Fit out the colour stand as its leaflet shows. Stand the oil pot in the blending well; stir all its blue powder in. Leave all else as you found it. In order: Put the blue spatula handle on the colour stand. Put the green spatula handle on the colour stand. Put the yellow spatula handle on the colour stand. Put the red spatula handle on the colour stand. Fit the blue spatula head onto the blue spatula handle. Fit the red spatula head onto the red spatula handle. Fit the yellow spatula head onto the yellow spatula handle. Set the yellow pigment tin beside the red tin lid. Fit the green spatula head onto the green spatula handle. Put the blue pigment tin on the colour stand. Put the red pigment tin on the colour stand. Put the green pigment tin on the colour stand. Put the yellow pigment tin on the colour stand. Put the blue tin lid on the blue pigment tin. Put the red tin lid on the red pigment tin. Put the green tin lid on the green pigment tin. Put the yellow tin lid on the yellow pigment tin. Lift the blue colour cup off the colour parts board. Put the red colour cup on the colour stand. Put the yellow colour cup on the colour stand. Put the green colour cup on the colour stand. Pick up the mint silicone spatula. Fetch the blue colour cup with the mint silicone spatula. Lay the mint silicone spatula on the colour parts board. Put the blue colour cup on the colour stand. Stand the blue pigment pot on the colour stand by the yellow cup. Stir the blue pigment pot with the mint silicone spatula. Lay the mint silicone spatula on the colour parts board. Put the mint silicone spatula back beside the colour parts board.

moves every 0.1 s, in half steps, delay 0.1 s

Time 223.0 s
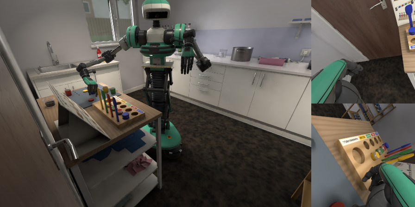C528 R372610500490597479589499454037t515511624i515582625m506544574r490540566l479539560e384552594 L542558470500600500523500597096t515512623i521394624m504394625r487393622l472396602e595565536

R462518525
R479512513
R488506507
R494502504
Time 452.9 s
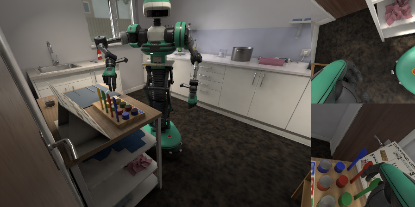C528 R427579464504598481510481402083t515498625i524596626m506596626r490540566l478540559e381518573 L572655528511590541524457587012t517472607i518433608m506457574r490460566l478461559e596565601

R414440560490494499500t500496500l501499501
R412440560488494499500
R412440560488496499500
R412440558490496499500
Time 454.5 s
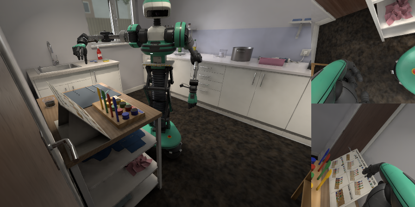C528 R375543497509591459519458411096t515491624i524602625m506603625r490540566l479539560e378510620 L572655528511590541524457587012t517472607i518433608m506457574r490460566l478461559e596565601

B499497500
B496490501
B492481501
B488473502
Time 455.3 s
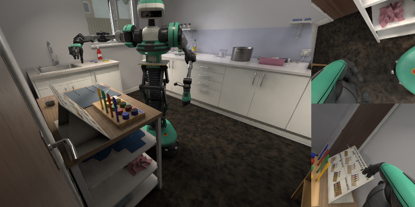C528 R361544507510591459519458411096t515491624i524602625m506603625r490540566l479539560e364510630 L558654539511591541523458588012t517472607i518433608m506457574r490460566l478461559e582565612

hold
hold
hold
hold
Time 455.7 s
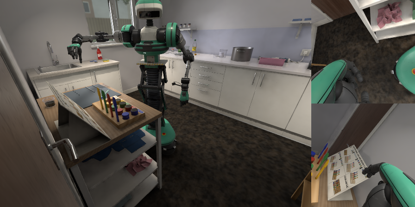C528 R361543507509591459519458411096t515491624i524602625m506603625r490540566l479539560e362510631 L557655540511590541523457587012t517472607i518433608m506457574r490460566l478461559e581565614

hold
hold
R498504500 L498502500
R502510498e500506500 L502512500e502508498
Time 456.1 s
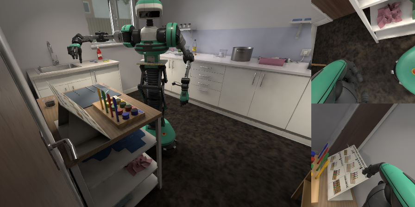C528 R359544508509591459519458411096t515491624i524602625m506603625r490540566l479539560e362510631 L557655540511590541523457588012t517472607i518433608m506457574r490460566l478461559e581565614

R504520498e500516500 L502522500e504520498
R502534500e500530500 L502534500e506532498
R498542500e500538498 L500542500e506540498
R498550500500500500500e500542498 L500550500e504544496
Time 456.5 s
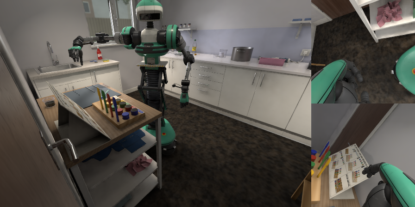C528 R360550507509591459519458411096t515491624i524602625m506603625r490540566l479539560e362515631 L557662540511590541523457587012t517472607i518433608m506457574r490460566l478461559e581570613

R498560500e500544498 L500558502e500546494
R500554498e500540498 L502552500e500542494
R500542498e500538498 L502542500e502538496
R502538500e500538498 L500538500500500500500e502538498
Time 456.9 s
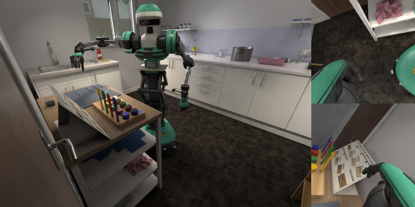C528 R360561507509591459519458411096t515491624i524602625m506603625r490540566l479539560e362523631 L557672540511590541523457587012t517472607i518433608m506457574r490460566l478461559e582579612

R502544500e500540498 L500544502e502540496
R500544500e500540498 L500542500e502540496
R498544500502500500500e500540498 L500542500e502540496
R500546500e502540498 L500544500e502540496
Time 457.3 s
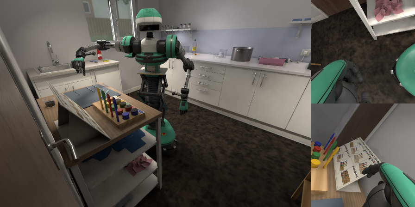C528 R360570507509591459519458411096t515491624i524602625m506603625r490540566l479539560e363531631 L557681541511590542523457587012t517472607i518433608m506457574r490460566l478461559e582587611

R502548500e502540498 L500548502e500542496
R500546500e502542500 L500548500e500542496
R500546500e502542500 L500546502e500540496
R500544498e502542498 L500544500e502538494
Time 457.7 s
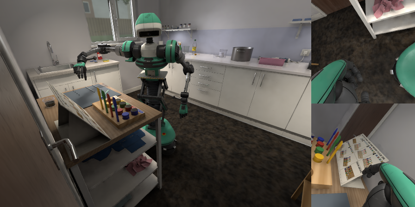C528 R360580507509591460519459411096t515491624i524602625m506603625r490540566l479539560e363540630 L557691541511590542523457587012t517472607i518433608m506457574r490460566l478461559e582595611

R500542500e502540498 L500544500e502538494
R500544500e502540500 L500546500e500540494
R500544500e504540500 L500546500e500538494
R500544500e504540500 L500544500e500538494
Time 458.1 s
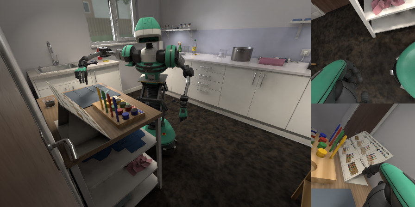C528 R360588507510591460519459411096t515491624i524602625m506603625r490540566l479539560e363546630 L557699541511590542523457587012t517472607i518433608m506457574r490460566l478461559e582601610

R500544500e504542500 L502544500e502538494
R500542500e504544500 L500542500e502538494
R500534500498500500500e506544502 L500536498e502534496
R502524502e506538504 L500526496e502526498
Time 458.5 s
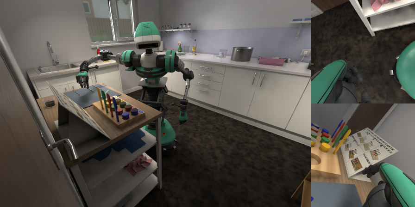C528 R360597507509591460519459411096t515491624i524602625m506603625r490540566l479539560e364556630 L557708541511590542523457587012t517472607i518433608m506457574r490460566l478461559e583610609

Re504524504 L500514498e502516498
L500504498e502506498
Le502500498
hold
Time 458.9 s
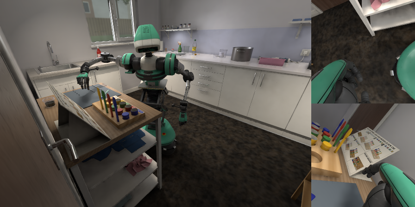C528 R360598507509591459519458411096t515491624i524602625m506603625r490540566l479539560e365560630 L557710540511590542523457587012t517472607i518433608m506457574r490460566l478461559e583612608

R500502500
hold
hold
R486496497502508500500
R469490492506518498500
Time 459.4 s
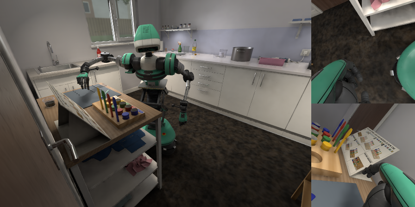C528 R360598507509591459519458411096t515491624i524602625m506603625r490540566l479539560e365559630 L557710540511590542523457587012t517472607i518433608m506457574r490460566l478461559e583612608

R445490484510530495500
R424496479514538495500
R408500474516546493500
R400502473518550493500
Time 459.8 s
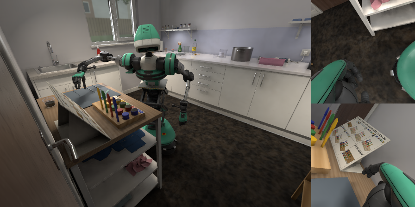C528 R348597504504594465498465406096t515491624i524602625m506603625r490540566l479539560e363556625 L557710540511590542523457587012t517472607i518433608m506457574r490460566l478461559e583612608

R396502471518552493500
R396504471520554495500
R394506471518554495500
R392508471518556495500
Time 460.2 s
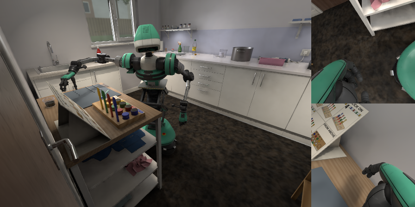C528 R327598499499597477463479410096t515491624i524602625m506603625r490540566l479539560e358565611 L557710540511590542523457587012t517472607i518433608m506457574r490460566l478461559e583612608

R390510473518556495500e488592385
R392512473520554493500e501568368
R400512473518552495500
R410514472518548495500
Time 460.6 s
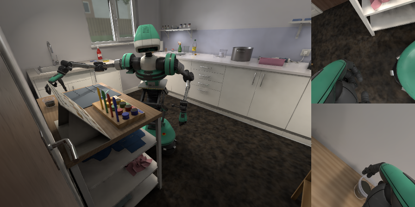C528 R305600494499600490431492428096t515491624i524602625m506603625r490540566l479539560e357579586 L557710540511590542523457587012t517472607i518433608m506457574r490460566l478461559e583612608

R430514479514536497500
R453512485510524499500
R472510494506514502500
R486506497
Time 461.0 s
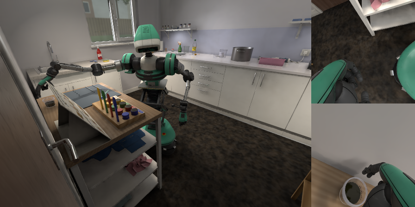C528 R292603490501600499417500445096t515491624i524602625m506603625r490540566l479539560e362576569 L557710540511590542523457587012t517472607i518433608m506457574r490460566l478461559e583612608

R494502496502502502500
R496500498
R498500498
hold
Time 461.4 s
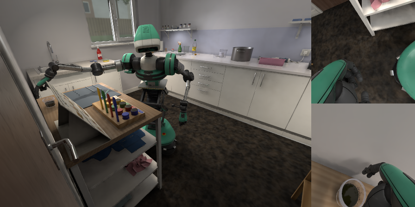C528 R291604489500600500416500446096t515491624i524602625m506603625r490540566l479539560e363576567 L557710540511590542523457587012t517472607i518433608m506457574r490460566l478461559e583612608

hold
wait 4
R502500500
hold
hold
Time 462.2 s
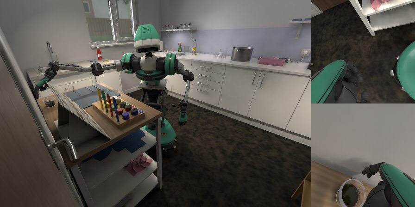C528 R291604489500600500416500446096t515491624i524602625m506603625r490540566l479539560e363576567 L557710540511590542523457587012t517472607i518433608m506457574r490460566l478461559e583612608

hold
R500516498500502500500
R498534496
R498546496
R498546498
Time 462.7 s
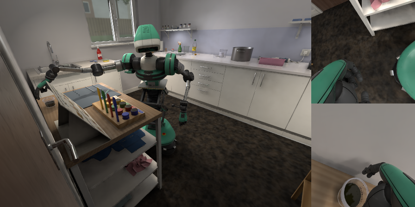C528 R291609489500600500415500447096t515491624i524602625m506603625r490540566l479539560e363578567 L557710540511590542523457587012t517472607i518433608m506457574r490460566l478461559e583612608

R500540500
R500532502t500504500i500496500m500496500
R500520500t500509500i500490500m500491500
R500512500t500513500i500487500m500487500
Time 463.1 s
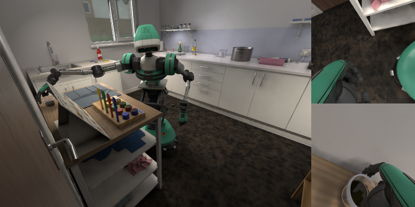C528 R291616489500600500415500447088t515495624i524598625m506599625r490540566l479539560e363581568 L557710540511590542523457587012t517472607i518433608m506457574r490460566l478461559e583612608

Rt500512500i500487500m500487500
Rt500512500i500487500m500488500
Rt500507500i500499500m500488500
Rt501508500i499497500m500499500r500500499l500500499
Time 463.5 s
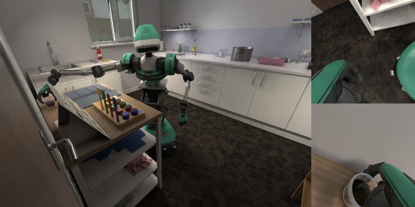C528 R291617489500600500415500447065t515505624i524586625m506585625r490540566l479539560e363581568 L557710540511590542523457587012t517472607i518433608m506457574r490460566l478461559e583612608

Rt501515500i499495501m500498500r500500497l500500497
Rt501521499i499490500m500496499l501500497
Rt501519499m500493499r500500497
Rt501519498i499486499m500491498r500500497l501501497
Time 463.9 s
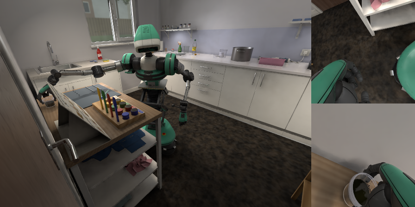C528 R291617489500600500415500447062t515510624i524587625m506586625r490540563l479539557e363581568 L557710540511590542523457587012t517472607i518433608m506457574r490460566l478461559e583612608

Rm500491499
Ri499488500r500500497
Rr500500497l500500498
hold
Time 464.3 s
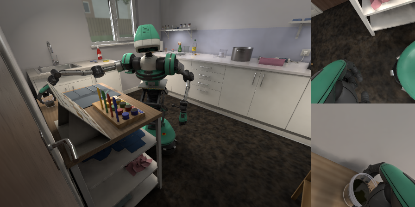C528 R291617489500600500415500447060t515510624i524586625m506585625r490540560l479540554e363581568 L557710540511590542523457587012t517472607i518433608m506457574r490460566l478461559e583612608

Rr500501497l500500498
hold
hold
R506480502500494502500r499501499l500501499
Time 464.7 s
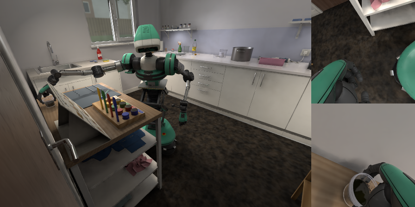C528 R291617489500600500415500447060t515510624i524586625m506585625r491541557l479540552e363581568 L557710540511590542523457587012t517472607i518433608m506457574r490460566l478461559e583612608

R516462501500484502500
R538450500500472500500
R562452500500464498500r500501499l500501499
R580460501500458500500
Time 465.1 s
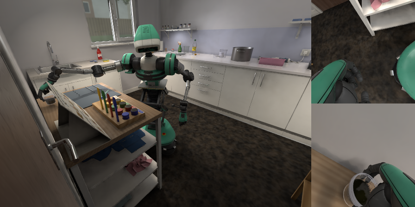C528 R296610488500600500423500436060t515510624i524586625m506585625r490542557l478541551e361581572 L557710540511590542523457587012t517472607i518433608m506457574r490460566l478461559e583612608

R590470502500454500500
R594478500502452498500e489496553
R596482500502454498500
R596488500502454498500
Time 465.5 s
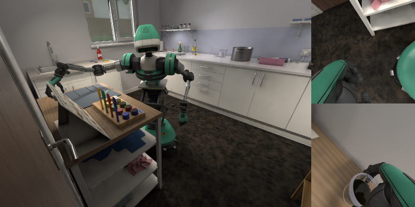C528 R316604489499600500449500414060t515510624i524586625m506585625r490542556l478542551e358581585 L557710540511590542523457587012t517472607i518433608m506457574r490460566l478461559e583612608

R596490500500454498500
R596492500500454498500
R596494500500454498500
R598496500500452498500
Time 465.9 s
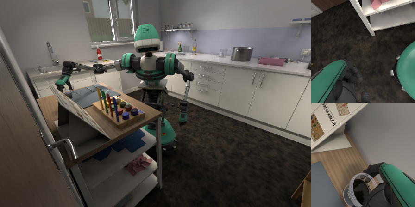C528 R335602489499600500479500402060t515510624i524586625m506585625r490542556l478542551e357580591 L557710540511590542523457587012t517472607i518433608m506457574r490460566l478461559e583612608

R598496500502452498500
R598496500502454498500
R598498500500454496500
R596500500500454498500
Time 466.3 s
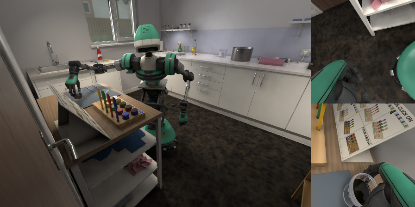C528 R355602490499600500511500401060t515510624i524586625m506585625r490542556l478542551e357581592 L557710540511590542523457587012t517472607i518433608m506457574r490460566l478461559e583612608

R596500500502454498500
R598498498502454498500e503508480
R598498498500454498500e504510476
R596500500500454498500
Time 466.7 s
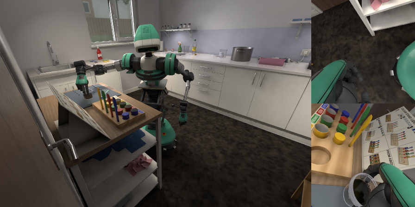C528 R374602490499600500542501409060t515510624i524586625m506585625r490542556l478542551e358583589 L557710540511590542523457587012t517472607i518433608m506457574r490460566l478461559e583612608

R596502502500456498500
R596504500502470500500
R594502500502484500500
R592502500
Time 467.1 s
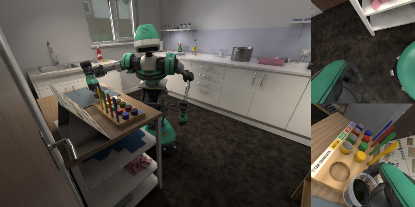C528 R394602490499600501561501421060t515510624i524586625m506585625r490542556l478542551e360587582 L557710540511590542523457587012t517472607i518433608m506457574r490460566l478461559e583612608

R588504500
R570508499
R546508501
R526508500
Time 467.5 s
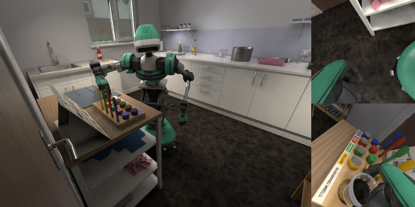C528 R408604490499600501561501421060t515510624i524586625m506585625r490542556l478542551e361589578 L557710540511590542523457587012t517472607i518433608m506457574r490460566l478461559e583612608

R514504501
R508502499
hold
hold
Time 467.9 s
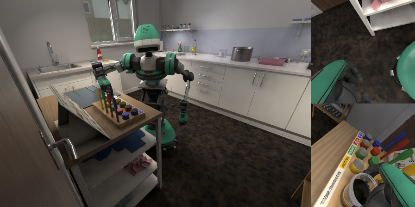C528 R410605490500600501561501421060t515510624i524586625m506585625r490542556l478542551e362590577 L557710540511590542523457587012t517472607i518433608m506457574r490460566l478461559e583612608

hold
hold
hold
R498500502496500498500
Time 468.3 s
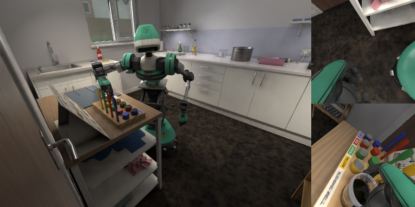C528 R410605490500600501561501421060t515510624i524586625m506585625r490542556l478542551e362590577 L557710540511590542523457587012t517472607i518433608m506457574r490460566l478461559e583612608

R496504502494500498500
R492508503492500499500
R492510501490500499500
R494510500492500499500
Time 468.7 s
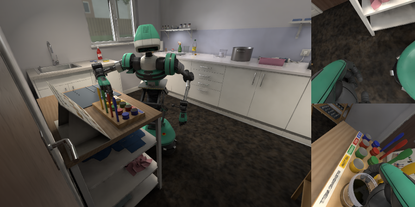C528 R409606490501600496561496421060t515510624i524586625m506585625r490542556l478542551e361590581 L557710540511590542523457587012t517472607i518433608m506457574r490460566l478461559e583612608

R498510500
R500510500
R500512500
R500512500
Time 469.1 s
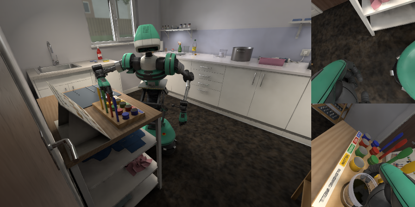C528 R409608490501600494561494421060t515510624i524586625m506585625r490542556l478542551e360590583 L557710540511590542523457587012t517472607i518433608m506457574r490460566l478461559e583612608

R500512500
R500510500
R500510500
R500512502
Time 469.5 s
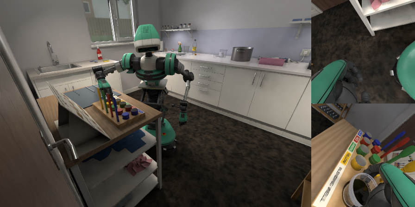C528 R409611490501600494561494421060t515510624i524586625m506585625r490542556l478542551e360591584 L557710540511590542523457587012t517472607i518433608m506457574r490460566l478461559e583612608

R500512502
R500510500
R500510500
R500512500
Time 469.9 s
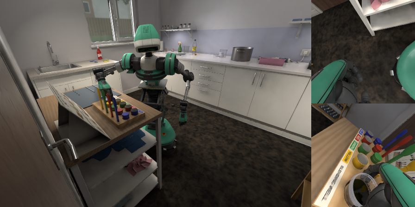C528 R409613490501600494561494421060t515510624i524586625m506585625r490542556l478542551e360591585 L557710540511590542523457587012t517472607i518433608m506457574r490460566l478461559e583612608

R500512500
R500510500
R500510500
R500500500
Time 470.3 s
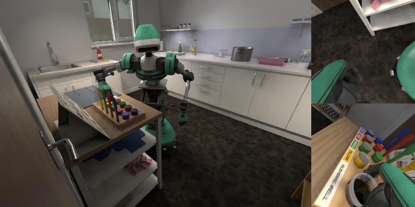C528 R409615490501600494561494421060t515510624i524586625m506585625r490542556l478542551e360592585 L557710540510590542523457587012t517472607i518433608m506457574r490460566l478461559e583612608

hold
hold
hold
hold
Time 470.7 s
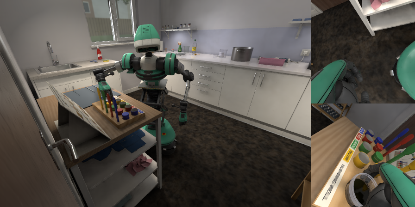C528 R409615490501600494561495421060t515510624i524586625m506585625r490542556l478542551e360592585 L557710540511590542523457587012t517472607i518433608m506457574r490460566l478461559e583612608

hold
Rt500515500i500490500r500501500
R500502500t500506500i500496500m500497499
Rt500499500i500501500m500501500r500499500
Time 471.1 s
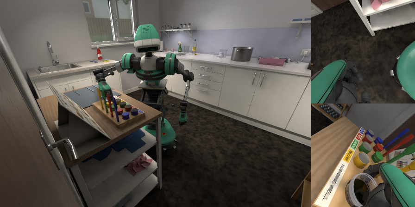C528 R409615490501600494561495421061t514509624i524586625m506585625r490543556l478542551e360592585 L557710540511590542523457587012t517472607i518433608m506457574r490460566l478461559e583612608

Rr500499500
Rt500499500i500502500m500502500
R500502500t500498500i500501500m500502500
Rt500496500i500504500m500504500
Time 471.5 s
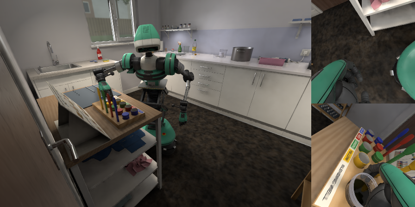C528 R409615490501600494561495421066t514507624i524589625m506587625r490542556l478542551e360592585 L557710540510590542523457587012t517472607i518433608m506457574r490460566l478461559e583612608

Rt501488500i499509500m500509500r500498503l500499501
Rt501483500i499513500m500511500r500499506l500498505
Rt501483499i500508500r500499505l500498504
Ri500502500r500500503l501499506
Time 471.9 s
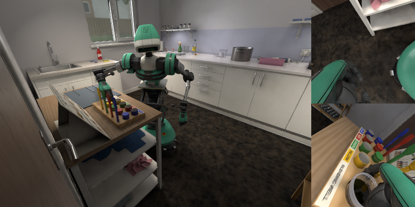C528 R409615490501600494561495421093t515492624i524602625m506598625r490541561l478540554e360592585 L557710540511590542523457587012t517472607i518433608m506457574r490460566l478461559e583612608

R500496500i500498500r500500502
R500482500t500503501r500500502l501500504
R500464500t500505501r500500502l500500502
R500446500t500505501r500500502
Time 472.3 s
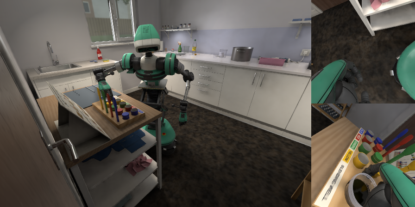C528 R409612490501600494561495421093t515491624i524599625m506599625r490541563l479539559e360591584 L557710540511590542523457587012t517472607i518433608m506457574r490460566l478461559e583612608

R500436500r500500502
R500442500t500501500r500500502
R502454500
R502474500
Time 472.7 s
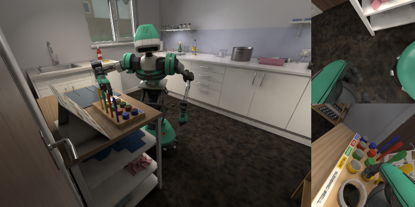C528 R409601490501600494561494421090t515494624i524599625m506599625r490540566l478539559e361589580 L557710540511590542523457587012t517472607i518433608m506457574r490460566l478461559e583612608

hold
hold
hold
B500500498
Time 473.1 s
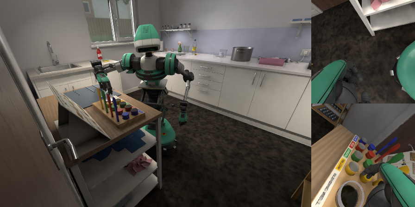C528 R409600490501600494561495421090t515494624i524599625m506599625r490540566l478539559e361589580 L557710540511590542523457587012t517472607i518433608m506457574r490460566l478461559e583612608

B499502490
B498504479
R500498502 B496506467
B495508457
